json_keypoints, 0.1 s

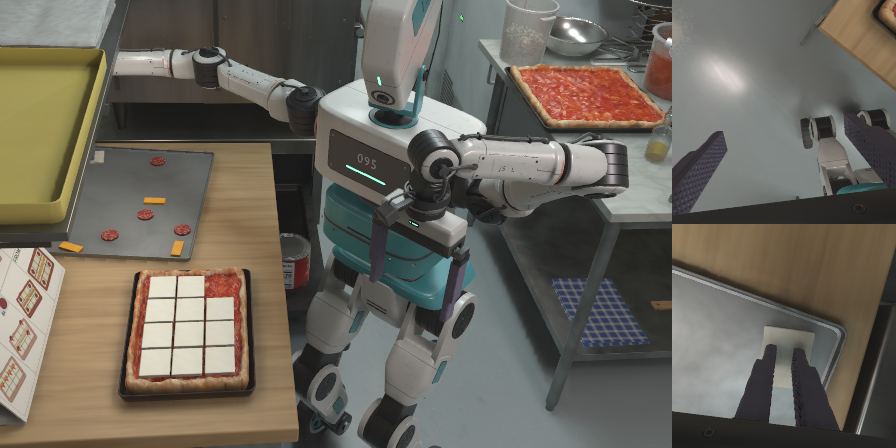R 250 -823 25, 10 -9 -99, -64 -77 1, 18. L 406 287 303, 0 0 -100, 0 -100 0, 128. Base. Camera 1241 739 1114, -65 -48 -59, -63 77 7
{"right": {"points": [237.6, -811.6, 143.9, 261.5, -808.1, 24.9, 237.7, -837.2, 25.2]}, "left": {"points": [406.2, 286.9, 423.3, 406.5, 212.9, 303.3, 406.3, 360.9, 303.3]}, "base": [0.0, 0.0, 0.000]}

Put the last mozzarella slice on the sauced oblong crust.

{"right": {"points": [238.3, -811.0, 145.4, 262.5, -807.4, 26.4, 238.6, -836.6, 26.7]}, "left": {"points": [406.3, 286.7, 423.4, 406.5, 212.8, 303.3, 406.4, 360.8, 303.4]}}
